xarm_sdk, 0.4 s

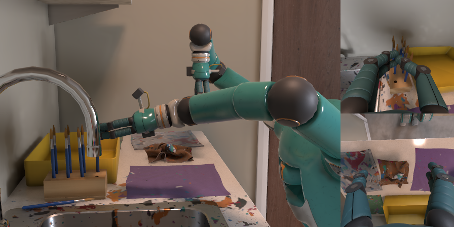R 387 -209 176, -1 0 -100, 0 100 0, 126, tips 0 -75 146, 12 74 147, -12 74 147. L 701 114 177, 96 -16 -21, -17 -99 0, 0, tips 0 4 145, 12 -5 146, -12 -5 146. Base. Camera 637 1159 412, -11 -98 -18, -99 11 -1
right.set_servo_cartesian([386.6, -208.9, 176.1, 179.9, -0.4, -180.0])
right.set_gripper_position(850)
right.move_thumb(0.0, -74.9, 145.6)
right.move_index(11.5, 73.6, 146.7)
right.move_middle(-11.5, 73.6, 146.7)
left.set_servo_cartesian([700.8, 113.9, 176.9, -179.3, -77.6, -10.2])
left.set_gripper_position(0)
left.move_thumb(0.0, 3.8, 144.6)
left.move_index(11.5, -4.9, 146.3)
left.move_middle(-11.5, -5.5, 146.0)
base.move(0.0, 0.0, 0.0)

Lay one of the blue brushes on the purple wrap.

right.set_servo_cartesian([386.5, -208.9, 176.1, 179.9, -0.4, -180.0])
left.set_servo_cartesian([670.6, 111.3, 169.5, -179.0, -78.9, -5.8])
left.move_thumb(0.0, 1.9, 143.8)
left.move_index(11.5, -3.5, 146.4)
left.move_middle(-11.5, -4.4, 145.4)
base.move(-0.1, 0.2, 0.0)
